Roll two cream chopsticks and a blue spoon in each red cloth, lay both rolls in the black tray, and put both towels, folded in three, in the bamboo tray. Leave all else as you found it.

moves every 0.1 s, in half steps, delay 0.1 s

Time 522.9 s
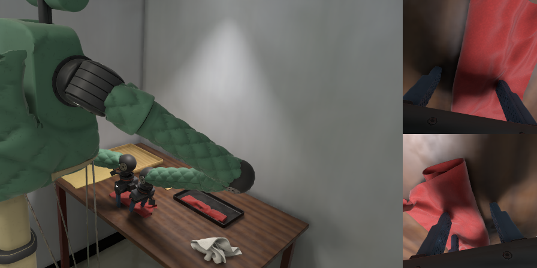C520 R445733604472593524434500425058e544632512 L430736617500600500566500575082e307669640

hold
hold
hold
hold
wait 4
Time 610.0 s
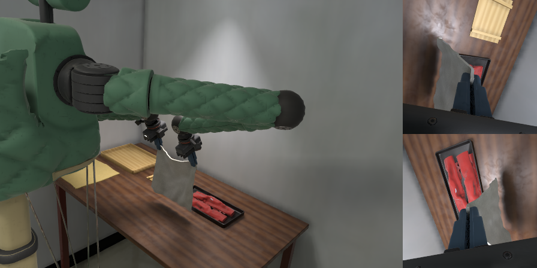C520 R509664593529593524438538431003e567564492 L467664630522593531559462571003e349639677

hold
hold
R505508502499496498500 L499508507500502500500
R513520503499494498500 L500522513501504502500
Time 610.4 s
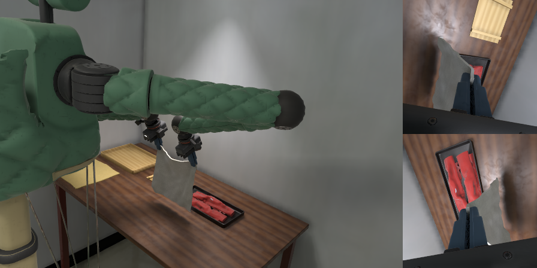C520 R509664593529593524438538431003e567564492 L467664630522593531559462571003e349639677

R507532496501496497500 L495534509503506501500
R497538490503496496500 L490540498
R487540482 L481540485503502496500
R478540473503498496500e495532509 L473540478504502496500
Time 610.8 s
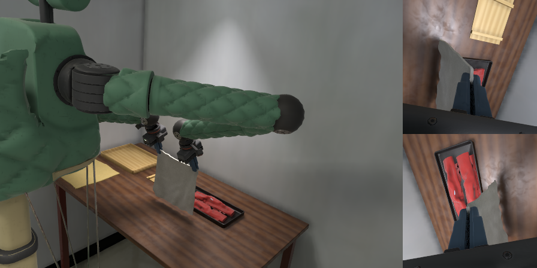C520 R511671593530592525441539429003e567568491 L466671632522592531562462569003e346640676

R475538472504500494500e498530510 L472538474504502496500
R476538474506500495500e496534506 L474538475504500496500
R477536476506500495500 L475538477504500496500
R476538474504498496500 L477538476507500496500
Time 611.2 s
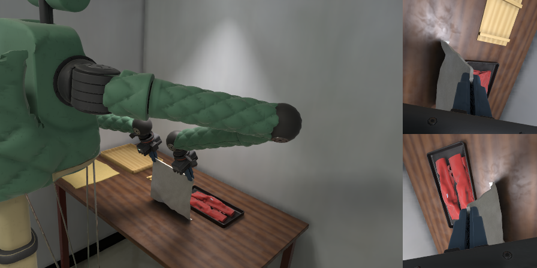C520 R506680587533590528442543430003e567575491 L461680627526591534561458567003e341644674

R476536474504498496500 L476536474507500496500
R475536472504500496500 L475536472504502496500e483510488
R475534472506500495500 L473536473504502496500e481510489
R473534473506500495500e490550489 L473536473506500495500e484514486
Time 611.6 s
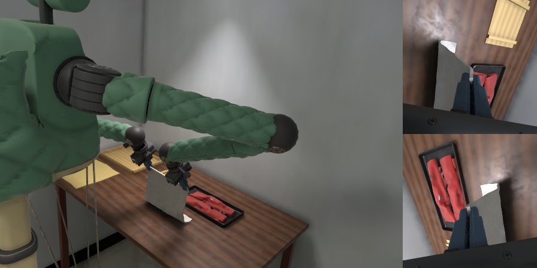C520 R502689581536588531444547432003e566583491 L456689621529588537560453565003e336648670

R474534475504498496500e488562475 L473536473506500495500
R475536472506498495500 L473536473504500496500
R477536471506500495500 L476534474506500495500
R476534474506500495500 L476534474506500495500
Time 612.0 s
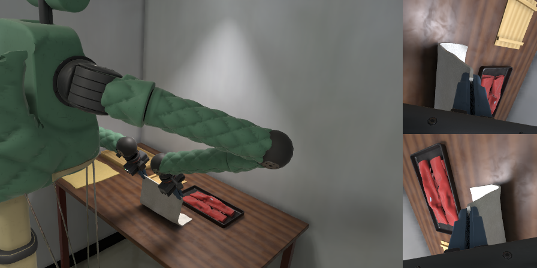C520 R496697576538585535446552433003e563595486 L451698615532586541558448563003e332652667

R473536473505498493500 L474536475506500495500
R473534473507500492500e484550486 L474534475506502495500
R474532475508500494500e480556472 L473534473508502494500
R475534472508500494500e481550476 L473534473508500494500
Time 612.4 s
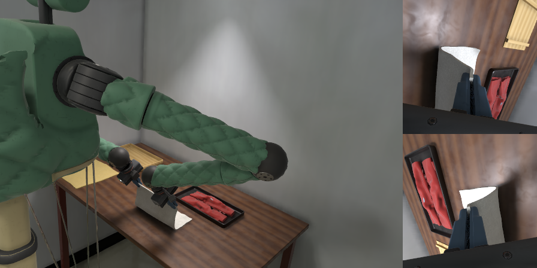C520 R491706570542582539449557436003e560605484 L446706610535582544556443560003e328656662

R477534471506498495500 L475534472506500495500
R475534472506498495500 L475536472506500495500
R473534473508500494500 L473536473507500492500
R474532475507500492500e478546482 L474532475507500492500
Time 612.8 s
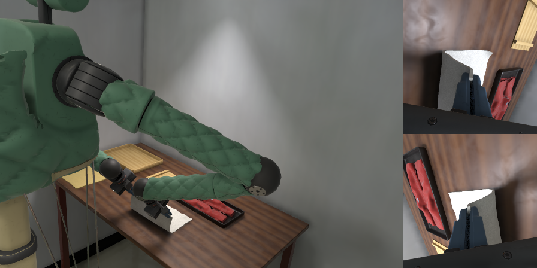C520 R486714564545578543452562438003e556615480 L441714603539578549553438557003e324660658

R475532472507498492500e473550469 L473532473508500494500
R474532470508498494500e476544474 L475532472508502494500e495512485
R474534470508500494500e479538488 L474534470508502494500e494512483
R476532474508500494500e479534499 L476532474508500494500e493512481
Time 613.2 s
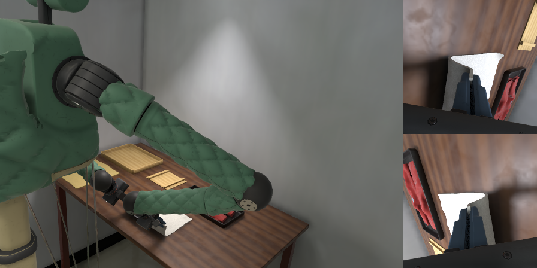C520 R481721558548573548455568442003e550625475 L436721598543573553550432553003e321663653

R477530476508500494500 L477532476508500494500
R480528477505500493500 L478528478506500495500
R483520484504500496500 L483520484504500496500
R488514490504500496500e486520485 L488514488503500496500
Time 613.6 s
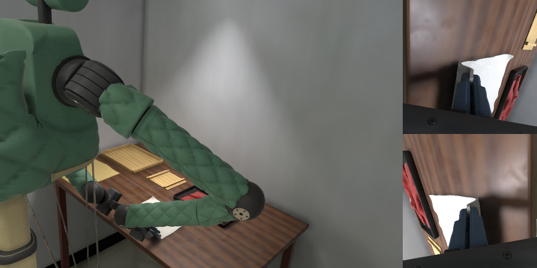C520 R476729552552568551459573445003e546633474 L431729592546568556547427550003e319666648

R492506493 L491508495
R496500496
L498498501
hold
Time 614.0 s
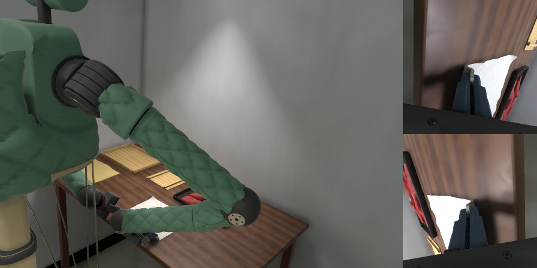C520 R475731551553566553460574447003e544636472 L429731591547567557546426549003e318667647

hold
hold
R496498497 L494498496
R493498495 L493498495
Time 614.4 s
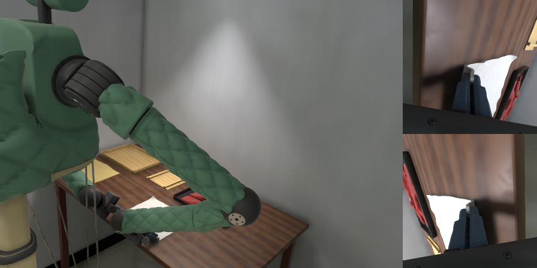C520 R475731551553567553460574446003e544635472 L430731591547567557546426549003e318667647

R491498491 L491498491
R490498489 L488500490
R488498490 L489500492
R489498492 L489498492502500499500
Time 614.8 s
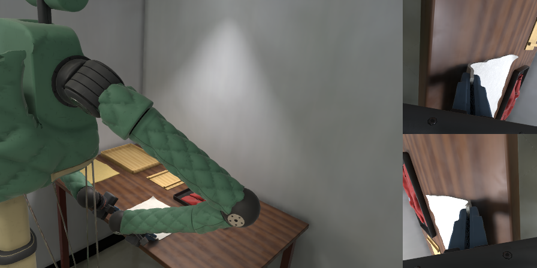C520 R473731549553567553460574447003e543636471 L428731589547567557546426549003e317668646

R493498495 L492498493
R495498494 L493500495
hold
L497498499
